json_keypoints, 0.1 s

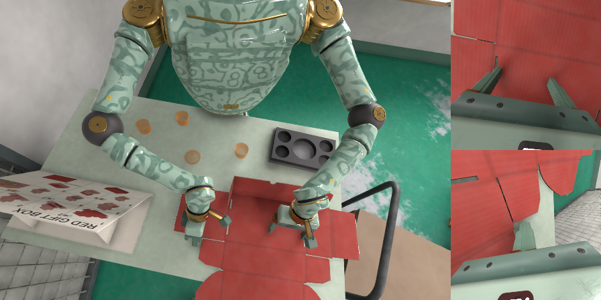R 616 -148 15, 56 -13 -82, 80 -19 57, 0. L 609 147 17, 30 -8 -95, -26 -97 0, 95. Base. Camera 660 -85 771, -43 6 -90, 8 100 4
{"right": {"points": [549.3, -132.9, 113.6, 608.2, -146.2, 9.4, 624.2, -150.0, 20.8]}, "left": {"points": [572.1, 156.6, 131.1, 593.6, 91.2, 17.2, 623.7, 202.3, 17.2]}, "base": [0.0, 0.0, 0.000]}

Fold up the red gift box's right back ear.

{"right": {"points": [551.3, -131.5, 109.5, 609.7, -144.7, 5.0, 625.7, -148.5, 16.3]}, "left": {"points": [572.2, 157.3, 119.3, 591.5, 92.5, 4.6, 622.0, 203.7, 4.9]}, "base": [0.2, 0.0, 0.000]}
